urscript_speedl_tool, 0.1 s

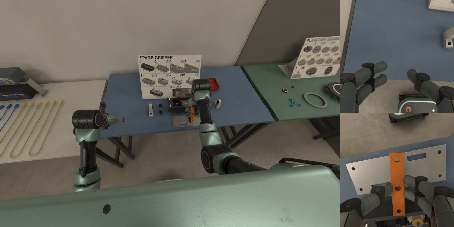R 140 644 418, 0 100 0, -100 0 4, 14, tips 0 -15 144, 12 17 146, -12 16 146. L -301 582 331, -5 88 48, 100 0 10, 31, tips 0 24 145, 12 -24 146, -12 -24 146. Base. Camera 1530, 0 84 54, 100 0 0

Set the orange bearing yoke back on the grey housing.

speedl(in_tool([-0.064, 0.038, -0.098, 0.01, 0.03, 1.75]), a=5) # right
rq_move(255) # right
set_thumb([0.000, 0.000, 0.000]) # right
set_index([0.000, 0.000, 0.000]) # right
set_middle([0.000, 0.000, 0.000]) # right
speedl(in_tool([0.000, 0.000, 0.000, 0.00, 0.00, 0.00]), a=5) # left
rq_move(191) # left
set_thumb([0.000, 0.000, 0.000]) # left
set_index([0.000, 0.000, 0.000]) # left
set_middle([0.000, 0.000, 0.000]) # left
set_base([0.000, 0.000, 0.00])
